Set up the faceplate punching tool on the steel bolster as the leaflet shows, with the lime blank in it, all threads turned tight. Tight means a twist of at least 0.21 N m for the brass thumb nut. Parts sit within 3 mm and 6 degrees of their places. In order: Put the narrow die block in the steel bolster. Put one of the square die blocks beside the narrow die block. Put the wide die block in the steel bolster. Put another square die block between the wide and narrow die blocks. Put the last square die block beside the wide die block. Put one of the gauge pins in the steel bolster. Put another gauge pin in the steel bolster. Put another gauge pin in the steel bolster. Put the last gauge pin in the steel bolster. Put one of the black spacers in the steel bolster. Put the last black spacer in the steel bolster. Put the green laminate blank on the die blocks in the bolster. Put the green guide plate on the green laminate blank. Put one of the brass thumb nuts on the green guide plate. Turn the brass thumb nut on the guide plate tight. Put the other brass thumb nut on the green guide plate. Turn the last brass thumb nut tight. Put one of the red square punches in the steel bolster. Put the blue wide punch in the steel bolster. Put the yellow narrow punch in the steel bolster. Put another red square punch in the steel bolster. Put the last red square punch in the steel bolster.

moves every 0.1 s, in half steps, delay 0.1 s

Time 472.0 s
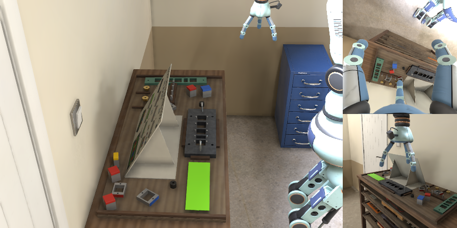C534 R587710722500600500481500402142t500418647i571541647m429541647e643632658

hold
B500500502
B501500506
B502500513
B503501520
B503501526
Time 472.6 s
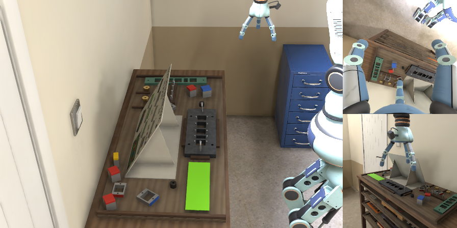C534 R586710721500600500483500401142t500418647i571541647m429541647e642632658

B504501532
B505501538
B506502543
B506502549
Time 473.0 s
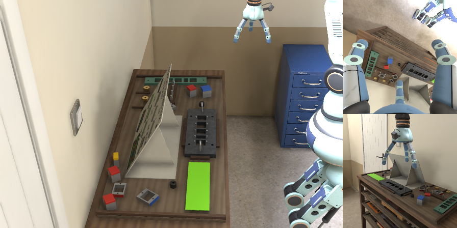C534 R577710714500600500492500400142t500418647i571541647m429541647e640632656

B507502554
B507502559
B508502563
B509502567
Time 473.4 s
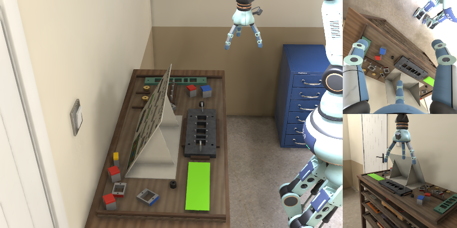C534 R564710700500600500509500400142t500418647i571541647m429541647e635632653

B509503571
B509503575
B510503578
B510503580
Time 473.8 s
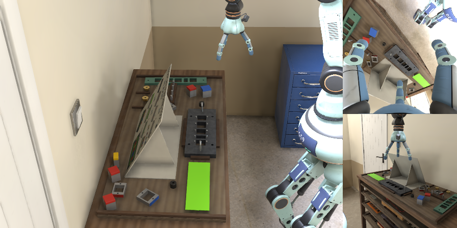C534 R551710678501600500529500404142t500418647i571541647m429541647e631632648

B510503581
B511503584
B511503584
B511503585
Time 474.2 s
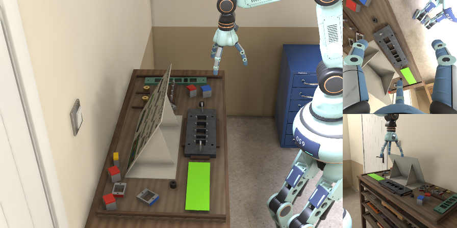C534 R542710651501600500552500415142t500418647i571541647m429541647e627632640

B511503585
B510504584
B510504583
B510503581
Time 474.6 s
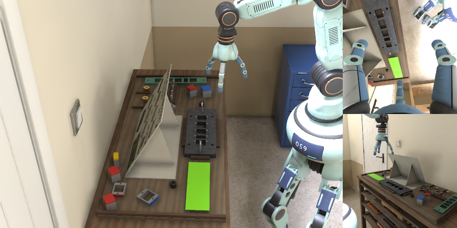C534 R540710624501600500570500429142t500418647i571541647m429541647e625632632

B510503579
B510503577
B510503575
B509502571
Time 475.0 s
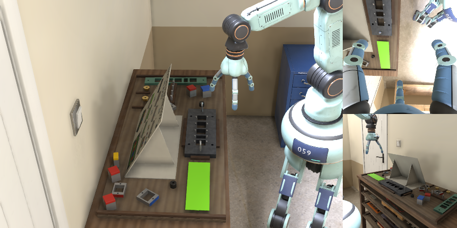C534 R546710593500600500587500450142t500418647i571541647m429541647e625632624

B508502567
B508502562
B508502558
B507502554
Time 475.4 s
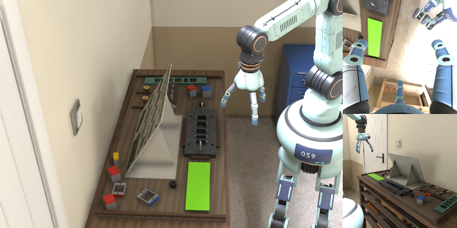C534 R555710571500600500595500469142t500418647i571541647m429541647e626632618

B506502548
B505502542
B505501536
B504501531
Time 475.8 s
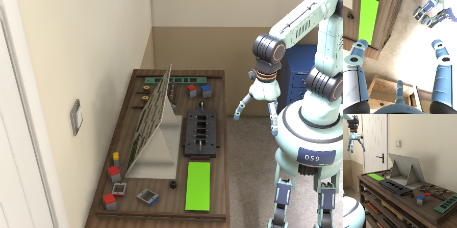C534 R565710556500600501599500484142t500418647i571541647m429541647e628632613

B503501525
B502500518
B502500511
hold
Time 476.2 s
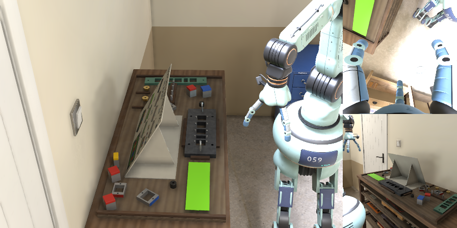C534 R571710549500600501600500492142t500418647i571541647m429541647e630632611

B502498501
B504492500
B509485500
B513479500
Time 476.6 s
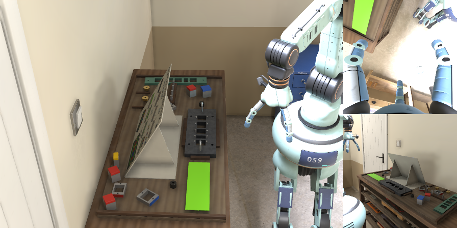C534 R572710548500600500600500492142t500418647i571541647m429541647e628632610

B516474500
B519470500
B520467500
B521466500
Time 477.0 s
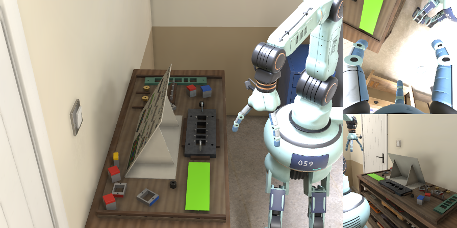C534 R559710542500600500600500492142t500418647i571541647m429541647e617632604

B521466500
B520468500
B518471500
B515475500
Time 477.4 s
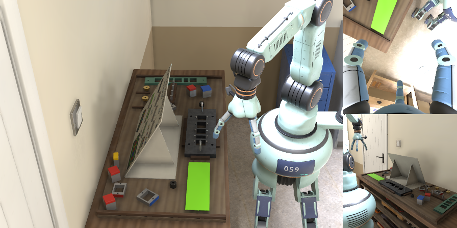C534 R544710534500600500600500492142t500418647i571541647m429541647e602632596

B512480500
B509485500
B505492500
hold
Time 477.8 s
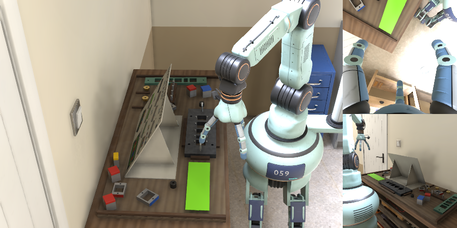C534 R534710529500600500600500492142t500418647i571541647m429541647e592632591

hold
hold
hold
hold
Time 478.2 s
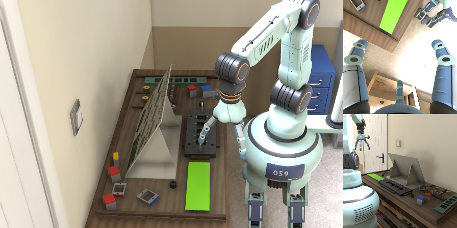C534 R534710529500600500600500492142t500418647i571541647m429541647e591632591

R495500514500512500500t500511500i491495500m509495500
R490498534499528499500t500512500i490494500m510494500
R484498559497544500500t500511500i491495500m509495500
R476498576497558500500t500507499i491495499m509495499
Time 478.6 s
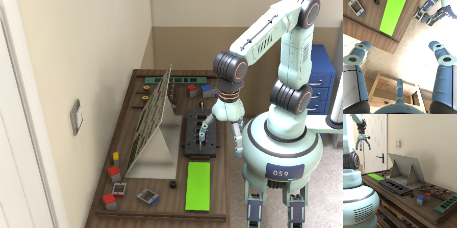C534 R532710532501600500598499482130t500427647i563536647m437536647e592631593

R473498589496570499500t500506500i491495500m509495500
R470498595497576497500t500505500i491495500m509495500
R470498595497576497500t500506500i490494500m510494500
R470498595499576499500t500507500i490494500m510494500
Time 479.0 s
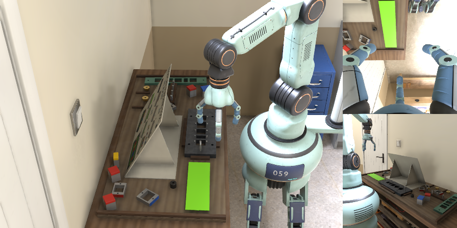C534 R528710548501600497582497443111t500435647i554531647m446531647e598630599

R470498597498576496500t500508500i490494500m510494500
R470498597498576496500t500508500i490494500m510494500
R469498596498576496500t500508500i490494500m510494500
R470498597500576494500t500508500i490494500m511494500
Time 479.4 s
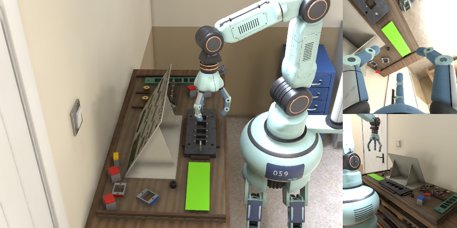C534 R521709571501600493531493405084t500445647i541524647m459524647e602630601

R471498596498576493500t500508500i489494500m511494500
R470498595498576493500t500511500i489494500m511494500
R469498596498574493500t500512500i489494500m511494500
R469498596498574493500t500512500i495497500m505497500
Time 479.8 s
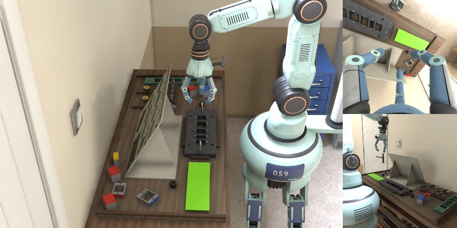C534 R514709592501600490474491404058t500455647i529517647m471517647e599630600

R470498595500576492500t500512500i495497500m505497500
R469498596498576490500t500512500
R470500597498574490500t500507498i488493496m512493496
R470500597498574490500t500504500i499500500m501500500
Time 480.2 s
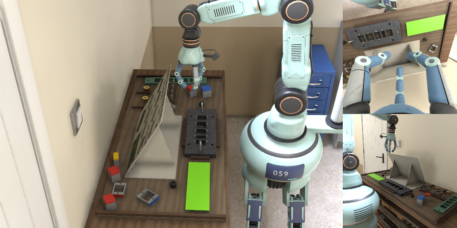C534 R508708613501599487425492434037t500471647i522513647m478513647e590630602

R470498595498574490500t500502500m498501500
R471498596498576490500
R471500596498576487500
R471498596498574487500i501500500
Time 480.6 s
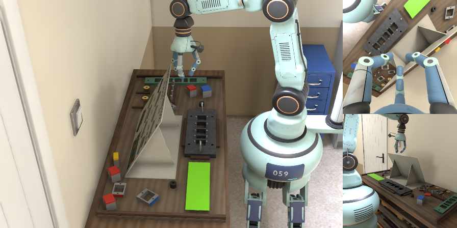C534 R501708634501599484401498485032t500475646i520512647m480512646e579632609

R469498596498574487500
R470498595498576487500
R471500593498574487500
R473500595498574487500
